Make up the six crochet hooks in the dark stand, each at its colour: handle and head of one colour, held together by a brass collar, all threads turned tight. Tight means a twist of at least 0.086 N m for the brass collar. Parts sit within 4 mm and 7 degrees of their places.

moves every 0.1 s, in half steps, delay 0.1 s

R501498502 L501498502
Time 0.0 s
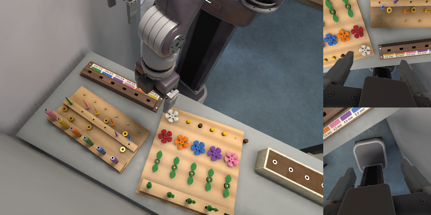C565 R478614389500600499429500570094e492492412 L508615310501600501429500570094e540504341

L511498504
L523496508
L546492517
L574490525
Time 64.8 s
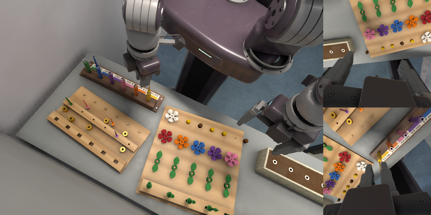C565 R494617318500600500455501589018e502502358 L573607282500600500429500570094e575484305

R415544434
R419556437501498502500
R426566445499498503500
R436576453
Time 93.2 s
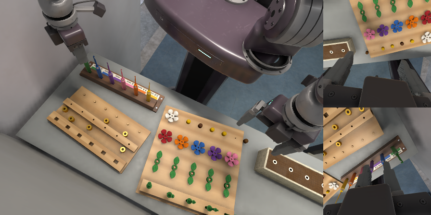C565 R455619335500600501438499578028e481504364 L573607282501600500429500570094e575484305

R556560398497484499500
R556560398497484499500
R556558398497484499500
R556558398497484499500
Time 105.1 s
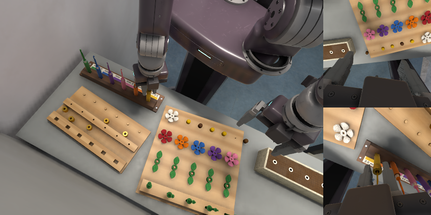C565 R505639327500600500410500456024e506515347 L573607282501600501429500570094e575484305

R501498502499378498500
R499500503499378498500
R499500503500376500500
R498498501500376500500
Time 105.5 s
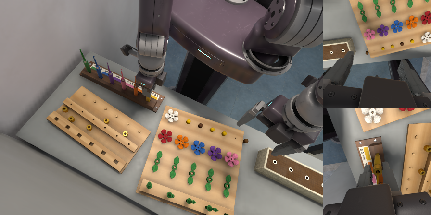C565 R505639327500600500478500402024e506515348 L573607282501600501429500570094e575484305

R500498500500378500500
R499500503499378498500
R499500503499382498500
R499498503499406498500
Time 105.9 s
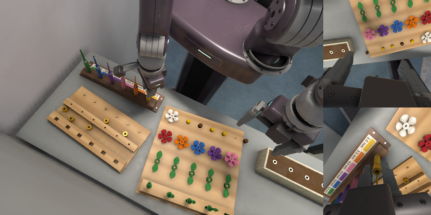C565 R505639327500600500561500420024e506515347 L573607282501600501429500570094e575484305

R501498502500438500476
R499500503500468500500
R499500503
hold
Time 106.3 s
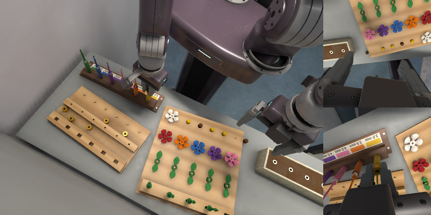C565 R505638327500600500581500442017e506515347 L573607282501600501429500570094e575484305

hold
hold
R501500502500550500500
R501500502500598500500
R499500503501620502500e502502504 Le499500498
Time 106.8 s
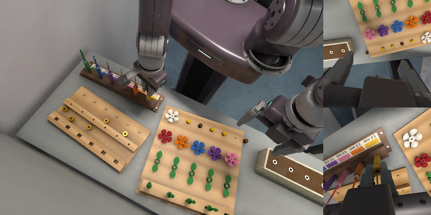C565 R505638327500600500557500418017e506515347 L573607282501600501429500570094e575484305

R499500503501622502500
R499500503501624502500
R499500503501624502500
R499500503501622502500
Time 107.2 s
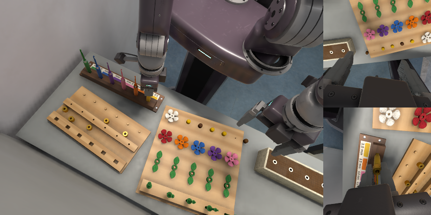C565 R505639327500600500472500404017e506515348 L573607282501600501429500570094e575484305

R499500503500622500500
R499500503500624500500
R499500503500624500500
R501500502501622502500
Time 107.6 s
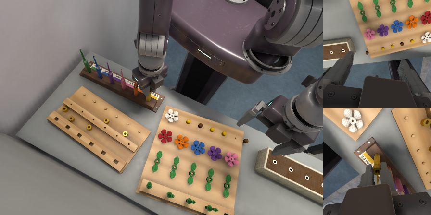C565 R505639327500600499408500461017e506515347 L573607282501600501429500570094e575484305

R501500502503622501500
R499500503500624500500
R499500503500624500500
R499500503500624500500
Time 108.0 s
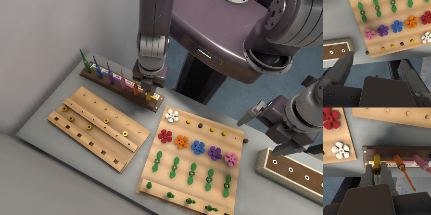C565 R505639327500600500412500547017e506515347 L573607282501600501429500570094e575484305

R499500503500622500500
R499500503501622502500e501500502
R499500503501622502500
R499500503501624502500
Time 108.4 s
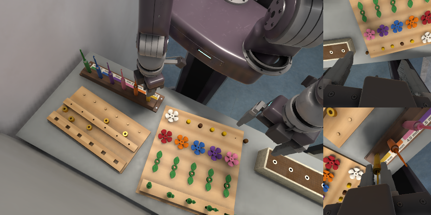C565 R505639327500600500480500598017e506515347 L573607282501600501429500570094e575484305

R499500503500624500500
R499500503500622500500
R499500503501622502500
R499500503501624502500
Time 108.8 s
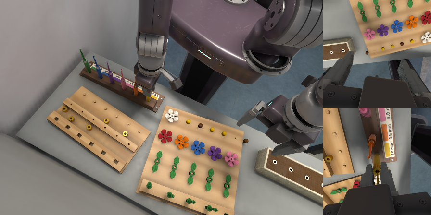C565 R505639327500600499563500577017e506515347 L573607282501600501429500570094e575484305

R499500503501618502500
R499500503500592500500
R499500503500562500510
R499500503500532500507
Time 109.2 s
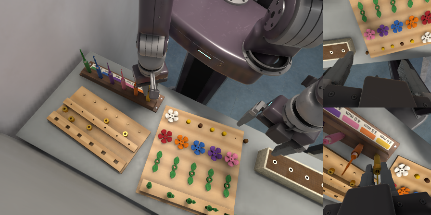C565 R505639327500600499598500521022e506515346 L573607282501600501429500570094e575484305

hold
R501498502500502500500
R501498502500492500500
R501498502500450500500
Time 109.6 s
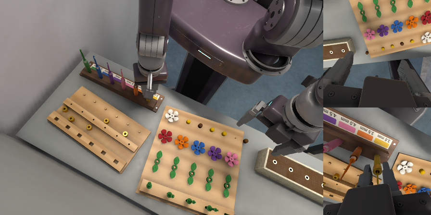C565 R505639327500600500598500517024e506515346 L573607282501600501429500570094e575484305

R499500503500406500500
R499500503500382500500e500502504 Le499500498
R499500503499378498500
R500498500499378498500
